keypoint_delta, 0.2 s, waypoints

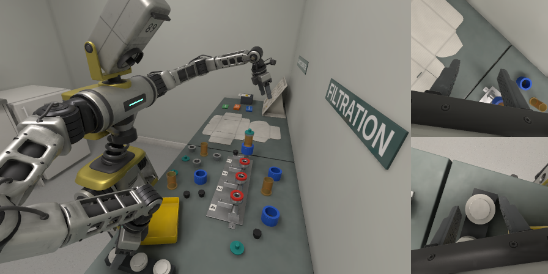R -244 549 334, -48 87 -11, -22 0 98, 60. L 316 264 982, 41 91 9, 20 0 -98, 60. Base. Camera 594, 1 46 89, 100 -1 0

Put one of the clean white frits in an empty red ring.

R500499499495500521505501481 L501500500 B500500500
